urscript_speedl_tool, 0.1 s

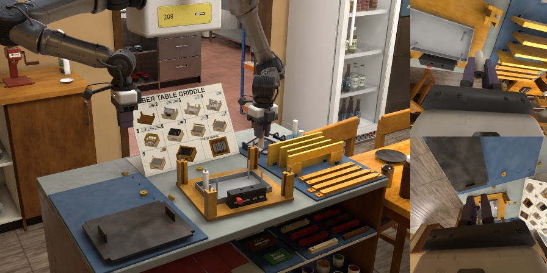R -231 513 1340, 0 100 -1, -42 1 91, 13. L 200 658 1614, 0 100 0, 86 0 51, 18. Base. Camera 846, 0 38 92, 100 0 0

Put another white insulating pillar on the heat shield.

speedl(in_tool([0.000, 0.000, 0.000, 0.00, 0.00, 0.00]), a=5) # right
rq_move(221) # right
speedl(in_tool([-0.067, -0.221, 0.020, 0.00, 0.00, 0.00]), a=5) # left
rq_move(255) # left
set_base([0.000, 0.000, 0.00])
